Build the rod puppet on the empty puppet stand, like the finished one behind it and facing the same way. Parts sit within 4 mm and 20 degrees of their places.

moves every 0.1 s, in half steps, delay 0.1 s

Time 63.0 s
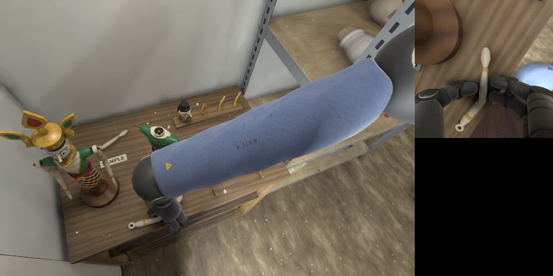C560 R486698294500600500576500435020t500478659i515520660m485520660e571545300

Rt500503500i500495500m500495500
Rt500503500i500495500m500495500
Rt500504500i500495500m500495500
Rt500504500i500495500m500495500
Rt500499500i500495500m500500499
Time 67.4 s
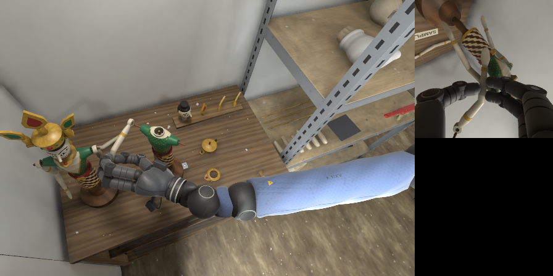C560 R452642312408507538468430436008t500482658i515512659m485513660e637610302

hold
R499500497
hold
hold
R504496495501494503500
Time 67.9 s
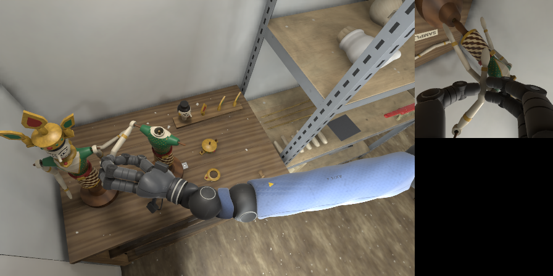C560 R452643312408507538468431435008t500482658i515512659m485512659e637610302

R509496495503486503500
R513496495503484503500
R513496495503484503500
R512498492
R511498494
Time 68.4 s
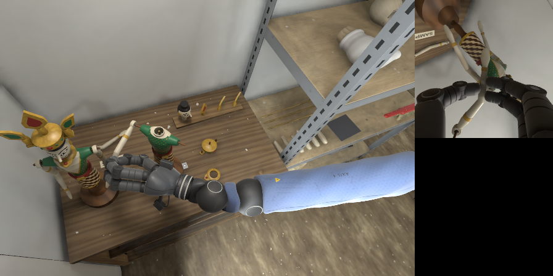C560 R455642311404504528477431431008t500482658i515512659m485512659e642609301

R512498492500498500500
R513496495
R511498494
R507498492
hold
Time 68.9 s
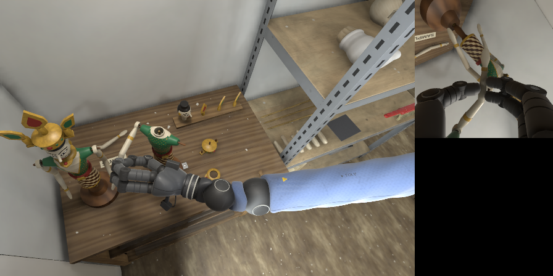C560 R458642310404504527478431431008t500482658i515512659m485512659e646609301

R502496496
hold
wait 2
Rt500502500i500499500m500498500
Rt500501500i500499500m500499500
Rt500498500i500502500m500502500
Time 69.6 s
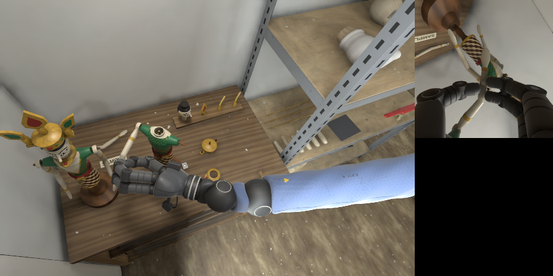C560 R459642309404504527478431431008t500482658i515512660m485512660e646609301

Rt500497500i500503500m500503500
Rt500495500i500505500m500505500
Rt500494500i500508500m500508500
Ri500507500m500507500
hold
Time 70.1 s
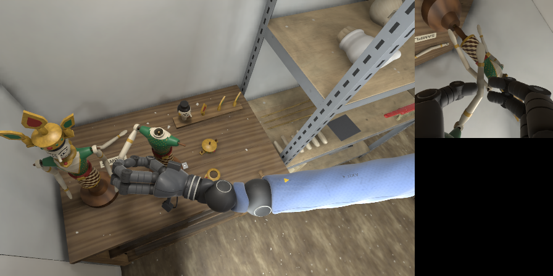C560 R459642309404504527478431431022t500475658i515520660m485520660e646609301

hold
Rm500501500
hold
hold
hold
R506498496e504496500
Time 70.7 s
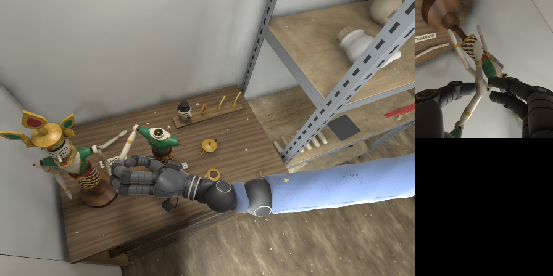C560 R459642309404504527478431431025t500474658i515522660m485522660e646609301

R516498493e514496497
R526496489e526496493
R533494488e533494492
R526490489
R516488493
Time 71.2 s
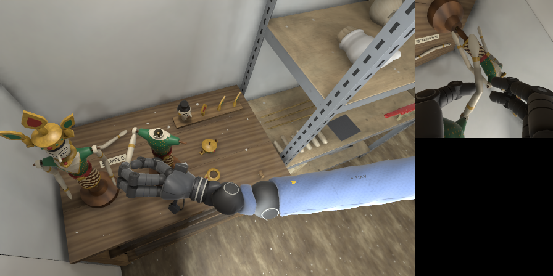C560 R465642308404504527478431431025t500474658i515522660m485522660e652607299

R506490496
hold
hold
hold
hold
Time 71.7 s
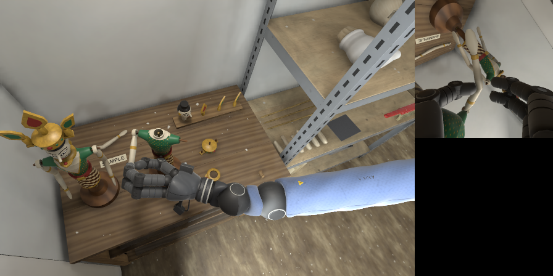C560 R466640307404504527478431431025t500474658i515522660m485522660e653606299

hold
R499500497
Re499498497
hold
Re497492497
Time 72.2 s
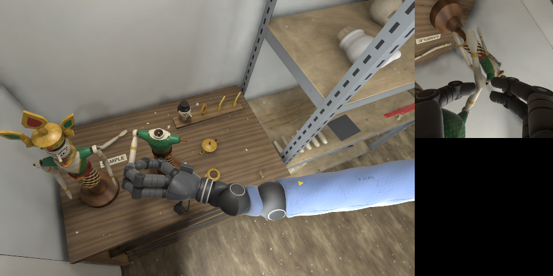C560 R466641307404503527478431431025t500474658i515522660m485522660e653606299

Rt500502500e497492497
Re497490497
Rt500501500e496492494
Re496488494
Re494486493
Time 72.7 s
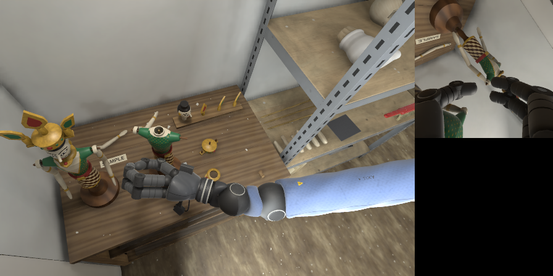C560 R466641307404504527478431431024t500476658i515522660m485522660e652603298

Re494486493
Re494484493
R499500497e494484493
Re492484493
Re492482493
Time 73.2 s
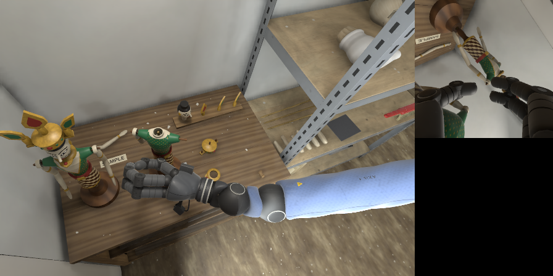C560 R466641307404503527479431431024t500476658i515522660m485522660e650598296

Re492482493
Re492482493
Re492482493
Re492482493
Re492484493
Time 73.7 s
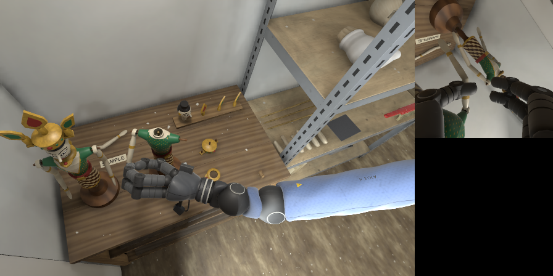C560 R466641307404503526479431431024t500476658i515522660m485522660e648593295

Re493484491
R500498496e491482490
Re490480492
Re490482492
R499498497e490482492
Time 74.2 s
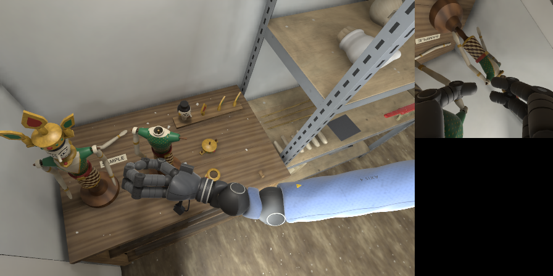C560 R466641307404503526479431431024t500476658i515522660m485522660e646588293

Re490482492
Re492486493
Re493490495
Re495492496
R499494497e495492496
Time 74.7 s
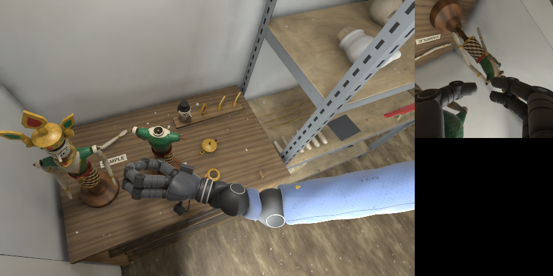C560 R466641307404503526479431431024t500476658i515522660m485522660e644584291

Re497494497
hold
hold
hold
hold
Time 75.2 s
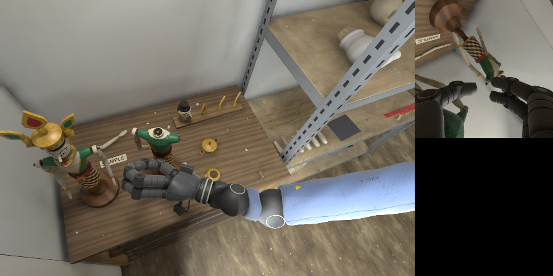C560 R466641307404503527478431431024t500476658i515522660m485522660e643583291

hold
hold
R506496496500502500500 B502500502
R513496495 B504500504
R519498495500502500500 B507500507
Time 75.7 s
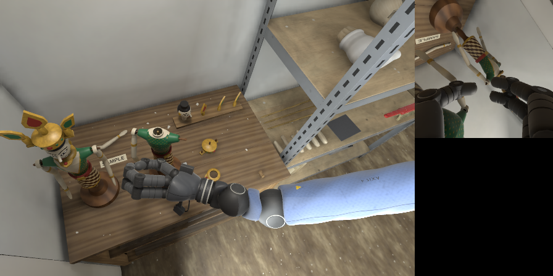C560 R467640307404503527478431431024t500476658i515522660m485522660e644584291

R526500494500504500500 B509500510
R535500493500506500500e530498491 B511500512
R542498490502506501500e534496491 B513500513
R544494489502506501500 B515500514
R545498488500506500500 B515500516
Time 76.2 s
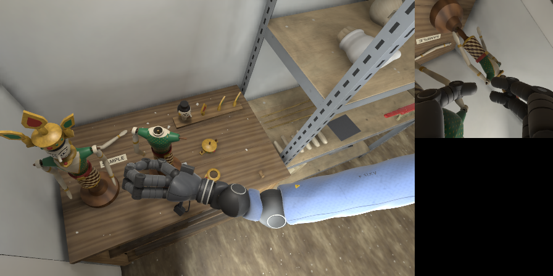C560 R467641307404503527478431431024t500476658i515522660m485522660e642583298

R544496490500506500500 B515501516
R545498486500506500500 B515501515
R542498487 B514500514
R537496490500504500500e530496493 B513500513
R532496494502504501500e523496494 B511500512
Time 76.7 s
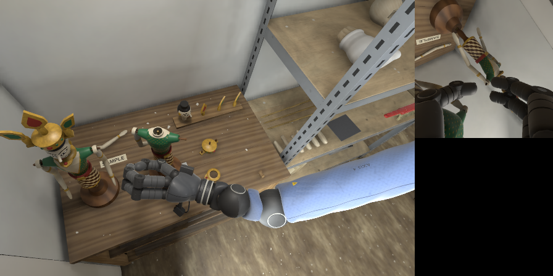C560 R466641307404504526478431431024t500476658i515522660m485522660e641583307

R524498493502504501500e519500494 B509500509
R517496493 B506500506
B503500503
R502498497
R500498496
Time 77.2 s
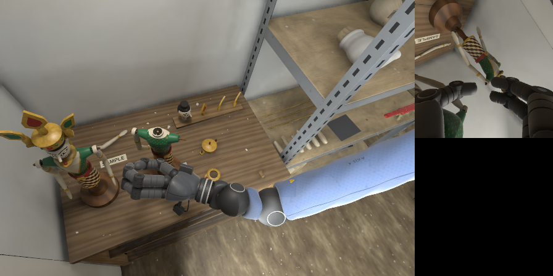C560 R466640307404503526479431431024t500476658i515522660m485522660e639583310

hold
hold
hold
hold
hold
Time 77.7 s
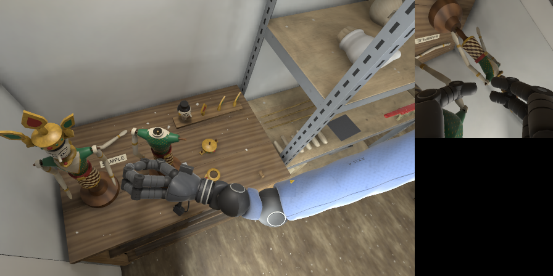C560 R466641307404503526479431431024t500476658i515522660m485522660e639583310

hold
hold
hold
hold
hold
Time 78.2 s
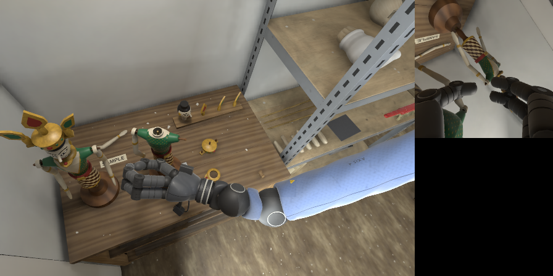C560 R466641307404503526479431431024t500476658i515522660m485522660e639583310

Re509508491
Re521524479
Re533534470
Re533538466
Re531538465
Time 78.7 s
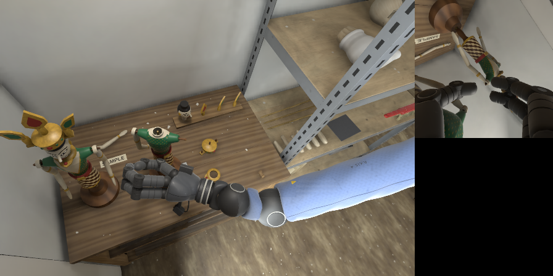C560 R466641307404503527478431431024t500476658i515522660m485522660e644590304

Re529538464
Re528538463
Re526538462
Re524538461
Re523538460
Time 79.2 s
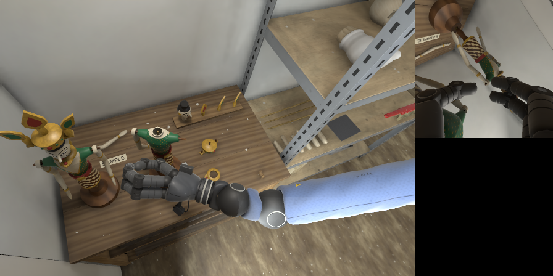C560 R466641307404503526478431431024t500476658i515522660m485522660e651600294

R499496497e521538459
Re517538457
Re515536458
Re515536458
Re513538457
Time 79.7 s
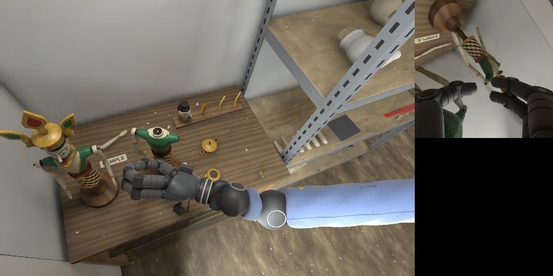C560 R466641307404503526479431431024t500476658i515522660m485522660e655611283

Re510540453
Re509538452
Re506538453
Re504538452
Re503538449
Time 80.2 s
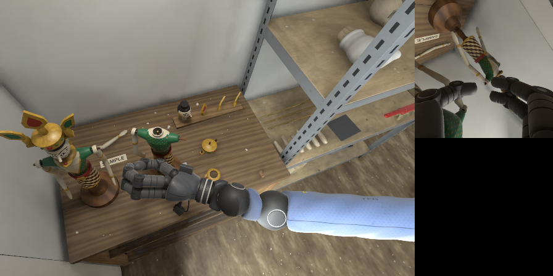C560 R466641307404503526479431431024t500476658i515522660m485522660e657621271

Re500538447
Re497538448
Re495538447
Re494538446
Re490538444
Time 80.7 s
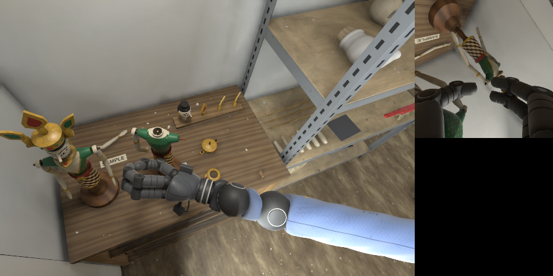C560 R466641307404503526479431431024t500476658i515522660m485522660e655631256

Re487538442
Re484536443
Re481536444
Re478536442
Re474534440
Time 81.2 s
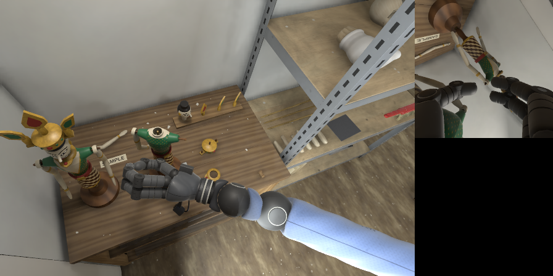C560 R466641307404503526479431431024t500476658i515522660m485522660e650642241

Re472532440
Re469532441
Re464532441
Re462530442
R500496500e457528442
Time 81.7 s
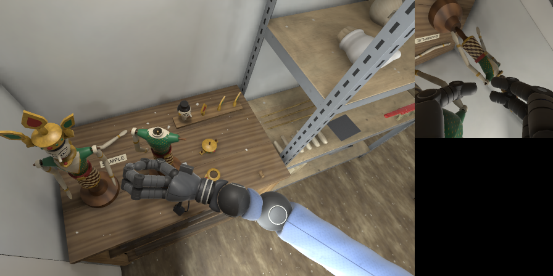C560 R466641307404503526479431431024t500476658i515522660m485522660e641650225

Re454526442
Re452524443
Re449522444
Re445520446
Re443518447
